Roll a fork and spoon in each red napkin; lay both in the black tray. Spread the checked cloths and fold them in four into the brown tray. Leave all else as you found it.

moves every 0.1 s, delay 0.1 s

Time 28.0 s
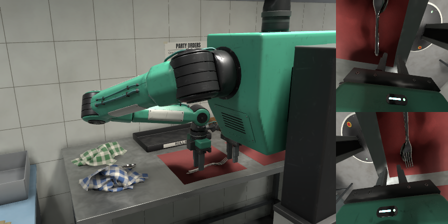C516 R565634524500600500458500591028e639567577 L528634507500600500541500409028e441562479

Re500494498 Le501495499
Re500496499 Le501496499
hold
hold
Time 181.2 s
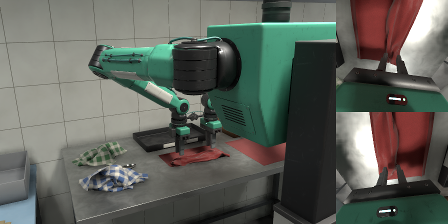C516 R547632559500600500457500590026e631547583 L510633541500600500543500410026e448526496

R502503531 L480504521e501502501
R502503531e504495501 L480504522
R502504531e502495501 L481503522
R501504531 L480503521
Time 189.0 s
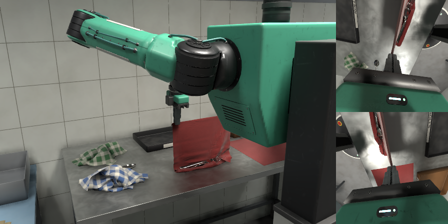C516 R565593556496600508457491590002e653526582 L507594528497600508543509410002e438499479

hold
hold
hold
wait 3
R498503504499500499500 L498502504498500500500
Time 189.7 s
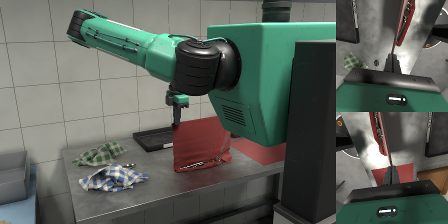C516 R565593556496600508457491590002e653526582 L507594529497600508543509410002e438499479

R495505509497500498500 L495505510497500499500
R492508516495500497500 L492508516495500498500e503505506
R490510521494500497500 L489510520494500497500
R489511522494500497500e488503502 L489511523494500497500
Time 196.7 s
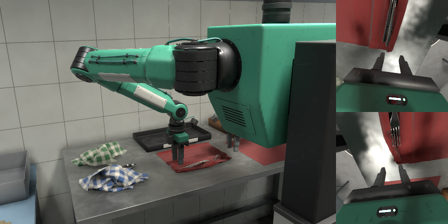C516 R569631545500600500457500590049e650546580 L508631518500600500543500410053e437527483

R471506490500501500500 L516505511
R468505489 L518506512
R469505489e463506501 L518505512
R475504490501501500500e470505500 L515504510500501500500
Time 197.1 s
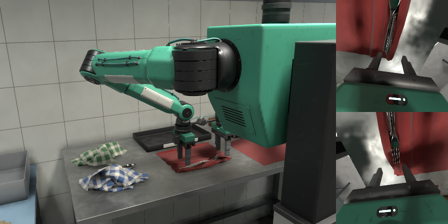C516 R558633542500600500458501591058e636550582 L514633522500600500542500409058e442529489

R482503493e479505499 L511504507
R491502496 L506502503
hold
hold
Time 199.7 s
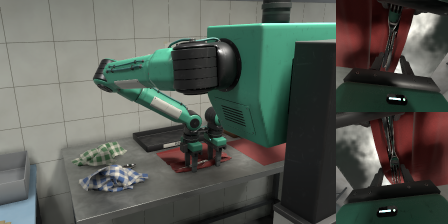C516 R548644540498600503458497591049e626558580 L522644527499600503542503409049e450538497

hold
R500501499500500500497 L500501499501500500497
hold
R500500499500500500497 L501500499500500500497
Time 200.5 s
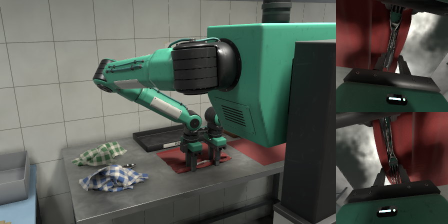C516 R548644540498600503459497591038e625558580 L522644527499600503542503409037e450538497

hold
L501500499500500500497
R501501500501500500497 L501500499
L500501499500500500497
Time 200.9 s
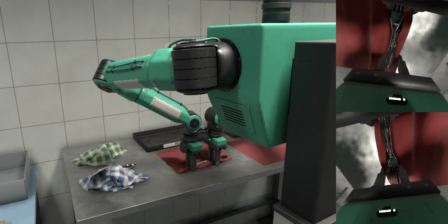C516 R548644540498600503459497591036e625558580 L521644527499600503542503409031e450538497

R501501499500500500500 L500501499
L500501499500500501497
R500501499
L501500499500500500497
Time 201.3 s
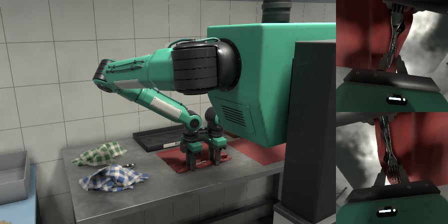C516 R548644540498600503458496591035e626558580 L521645527498600503541503409025e450538497

hold
L500500499500500500497
hold
hold
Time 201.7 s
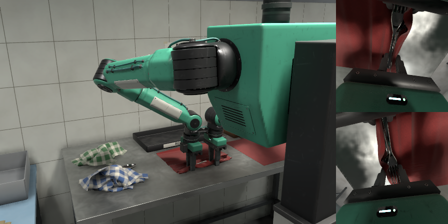C516 R548644540498600503458497591035e625558580 L521644527498600503542503409021e450538497

hold
R500501500 L500501500
hold
R500500500
R500500500 L500501500
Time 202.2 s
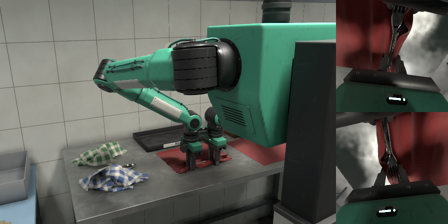C516 R548644540498600503458497591035e625558580 L521644528498600503542503409021e450538497

R500501501
L500500500
R500500500
L500500500
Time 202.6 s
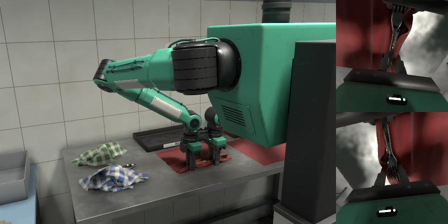C516 R548644540498600503458497591035e626558580 L521645528498600503542503409021e450538497

R499501500
L500501500
R500501500 L500501500
R500501500
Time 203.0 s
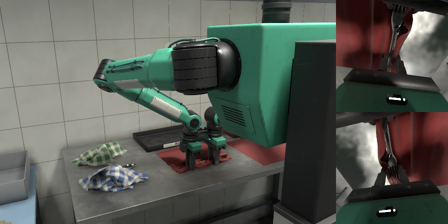C516 R548644541499600503458497591034e625558580 L521645528498600503542503409021e450538497

R500500500500500500497 L500500500500500500497
R500500500 L500500500
hold
R500501500500500500497 L500501500501500500497
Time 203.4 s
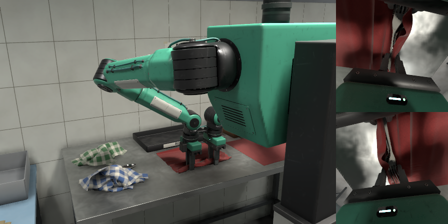C516 R548644541499600503458497591032e625558580 L521644528498600503542503409018e450538497

hold
R499501500500500500497 L500501500500500500497
hold
R500501500500500500497 L500501501500500500497
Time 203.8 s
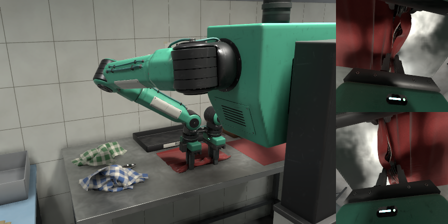C516 R548644541499600503458497591028e625558580 L521644529498600503542504409012e450538497

R500501501
R500501501500500500497 L500501500500500500497
R500501500
R500501501501500500497 L500501499
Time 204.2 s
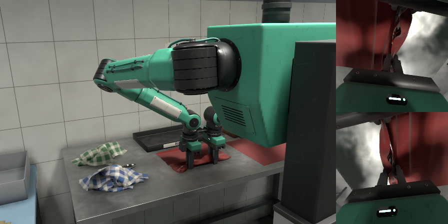C516 R547644542499600503458497591023e625558580 L520644530498600503542504410008e450538497

hold
R499501501500501500500
L501501499
R500501501
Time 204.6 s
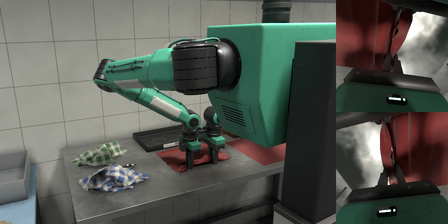C516 R547644542499600503458497591022e625558580 L520644530498600503543504410007e450538497

R500501501 L501501499
hold
hold
hold
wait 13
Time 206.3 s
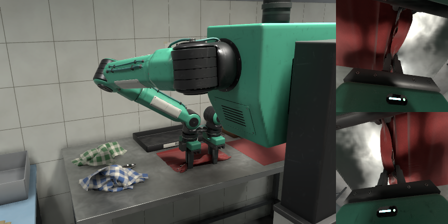C516 R547644542499600503458497591022e625557580 L520644530498600503543504410007e450538497

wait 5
R500501500500500500494 L500502498500501500497
L500502499
R500501500500501500494
R500500500499501499504 L501501497498502499500
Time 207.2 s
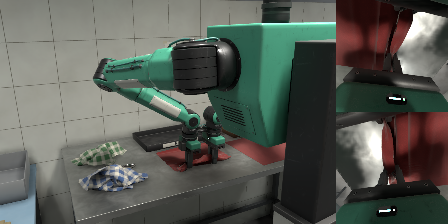C516 R547644542498600503458497591020e625557580 L520644531498600504543504410006e450538497

R501494499494501497500 L502495495493502497504
R502487498488501494504e500488504 L502488494487501494500
R502483498485501492504 L503484493484501492500
R503482497485501492500 L503483492484502492500
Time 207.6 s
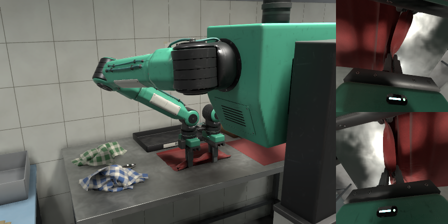C516 R548641541503600494458507590017e625555581 L520641530502600494543494410005e450536497

R503482497485501492504 L503482492484502492504
R503482496484501492500 L503483493483501493500
R503482496484501492500 L502484493483501493500e502504501
R502483497485501493500 L502484492484502492500e502504501
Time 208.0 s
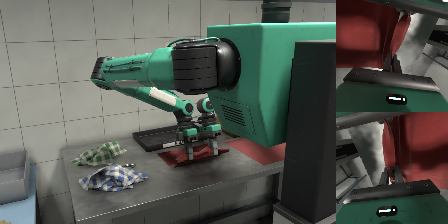C516 R549633539514594470460533586016e625553581 L521634528513595471541469414005e449536496

R503484497485501492500 L502484492484502492500e502506501
R503485497485500492500 L502485493483501492500e504507503
R503485498484500492500 L502485494483501492500e505510503
R503486498485501492500 L502485494484502492500e506511503
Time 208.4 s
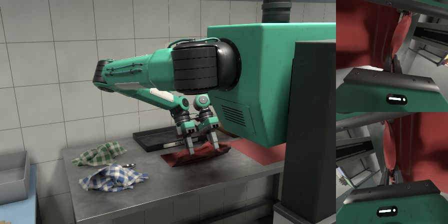C516 R549626537523583449465556575015e624554581 L522627526523584450536445425005e450538496

R503487498485501491500 L502486493484502491500e507511504
R503488498485500491500 L502486493483501491500e508514504
R502490498485500491500 L502488494483501492500e509515504
R502491499485501491500 L501489495484502492500e510514505
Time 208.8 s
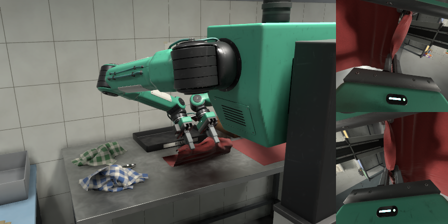C516 R550619536531566432471575559015e621556580 L523621525531567432529425440005e452543498

R502492499485501491504 L501490495484502491500e510515504
R502493499485500492500 L501491496484501491500e511516504
R502495499485500491500 L501492496483501492500
R502496499485500491500 L501492496483501492500
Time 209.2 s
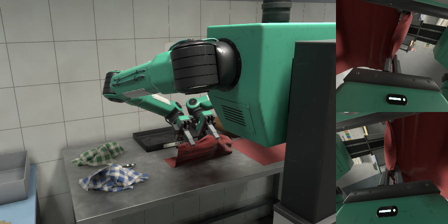C516 R550615535537545418480589540015e618561578 L524617524537546419520411459005e457549499

R502497499485500491500 L501494496484501491500
R502498499486500492500 L500495497485501491500
R501500499492501494500 L500497498490501494500
L500498498
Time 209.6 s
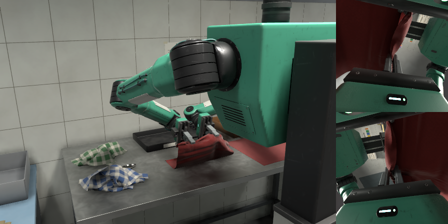C516 R551613535541520411490598517015e614567575 L524615523541521411510402481005e462557500

hold
R501503499501500499500
hold
hold
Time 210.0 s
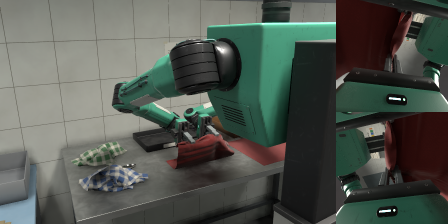C516 R551613535540517410491599515015e613568574 L524615523541518411509402484005e463559501

hold
hold
hold
L499499499500501499511
L499498501
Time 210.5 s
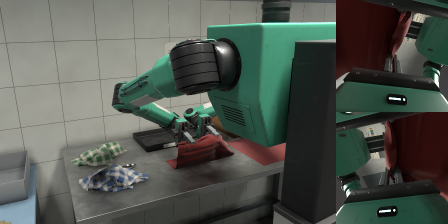C516 R551613535540517410491599515015e613568574 L524615523541518411509402484005e463559501

L497498505
R501501499 L496498508e506496506
L495498511e509490510
R501501499501499499504 L494497514e515481518
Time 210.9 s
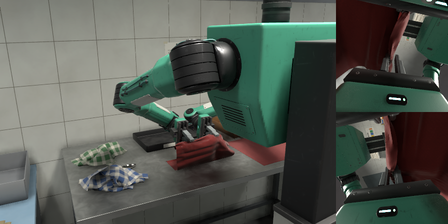C516 R551613535540517410492598515014e613568574 L523614525540518410508402484016e464558502

L493497515499500500500e521472523
L493497515e527469525
R501501498500500499504 L495498510e520480516
L498499503e508492505
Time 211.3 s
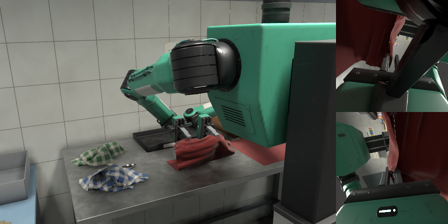C516 R551613535541518410492598516012e613568575 L520613532540517410508401485016e473548511

R500501498500500499504 Le502499501
hold
hold
hold
